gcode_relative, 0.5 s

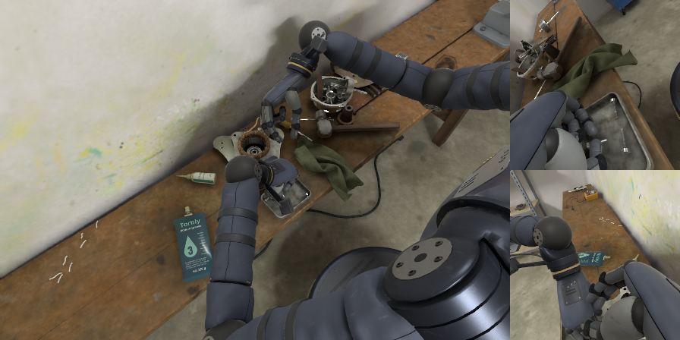R 464 51 160, -66 34 -67, 50 86 -6, 18, tips 15 30 125, 24 63 126, 7 63 126, -10 40 66, -22 39 60. L 418 100 13, 1 0 -100, -3 100 0, 0, tips 18 -37 106, 18 -57 108, 6 -44 74, -10 -40 66, -22 -39 59. Base. Camera 137 405 783, 41 -33 -85, -66 -75 -3

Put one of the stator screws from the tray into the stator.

T1 G91 G1 X0.0 Y0.0 Z0.0 A0.0 B0.0 C0.0 S18.3
T2 G91 G1 X-0.3 Y0.1 Z-12.0
